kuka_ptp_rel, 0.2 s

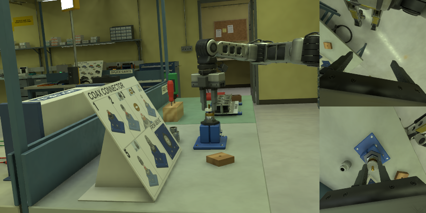R joints 100 98 -93 114 92 -97 -13, 311 -460 135, 0 0 -100, -49 87 0, 29. L joints 152 41 -98 114 -34 100 -104, 246 133 379, 0 0 -100, 0 100 0, 110. Torso joints 416. Camera 954 638 347, -38 -91 -15, -92 39 -7

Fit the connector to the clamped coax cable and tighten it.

R: GRIP(17.8)
